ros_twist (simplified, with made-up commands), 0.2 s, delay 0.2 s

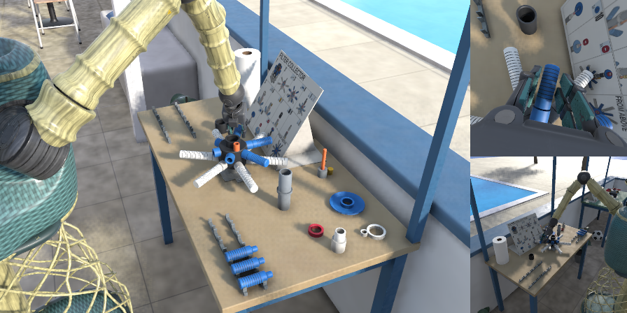R 785 -46 913, 33 33 -88, 70 -71 0, 37. Base. Camera -61 -1192 1775, 48 67 -57, 80 -60 -2

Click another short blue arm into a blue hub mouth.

twist: {linear: {x: 0.000, y: -0.003, z: 0.051}, angular: {x: 0.00, y: 0.00, z: 0.00}}
gripper: {position: 0.036}
cmd_vel: {linear: {x: 0.000, y: 0.000}, angular: {z: 0.00}}
